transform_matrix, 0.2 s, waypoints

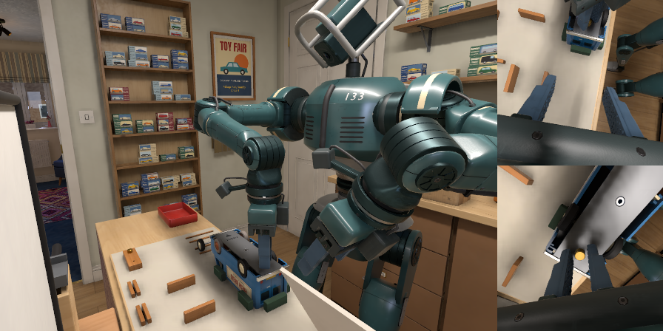R 431 68 97, -1 0 -100, -76 -65 1, 20. L 447 212 166, -6 -57 -82, -99 13 -1, 60. Base. Camera 773 432 390, -63 -75 -21, -76 64 -2
right matrix: 0.647 -0.762 -0.010 0.431 -0.762 -0.647 0.000 0.068 -0.007 0.008 -1.000 0.097; gripper: 0.020
left matrix: -0.108 -0.992 -0.064 0.447 -0.815 0.125 -0.566 0.212 0.569 -0.009 -0.822 0.166; gripper: 0.060
base: 0.000 0.000 0.000

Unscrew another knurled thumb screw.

right matrix: 0.248 -0.969 -0.009 0.431 -0.969 -0.248 -0.008 0.068 0.005 0.011 -1.000 0.097; gripper: 0.000
